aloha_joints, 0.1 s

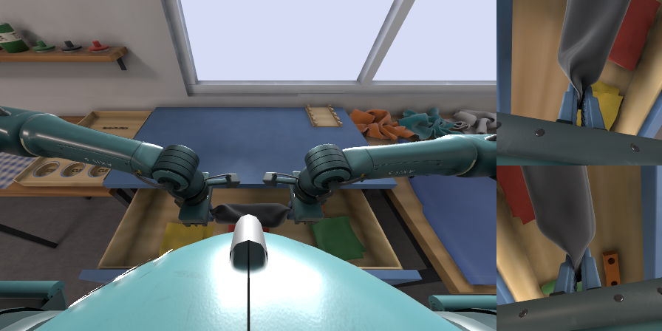R joints 84 45 -99 135 -106 79 1, 307 -116 786, 5 9 -99, 100 1 6, 7. L joints 95 39 -110 135 -103 71 7, 300 104 789, 5 -8 -100, -100 0 -5, 7. Torso joints 285. Base. Head 0 49. Camera 108 0 1210, 66 0 -75, 0 -100 0
[1.658, 0.686, -1.920, 2.355, -1.794, 1.243, 0.123, 0.06, 1.458, 0.779, -1.729, 2.354, -1.854, 1.372, 0.025, 0.07, 0.285, 0.000, 0.000, 0.000, 0.002, 0.851]

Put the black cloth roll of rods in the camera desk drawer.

[1.617, 0.670, -1.977, 2.335, -1.877, 1.202, 0.143, 0.05, 1.405, 0.773, -1.770, 2.329, -1.936, 1.338, 0.023, 0.05, 0.287, 0.000, 0.000, 0.000, 0.002, 0.851]
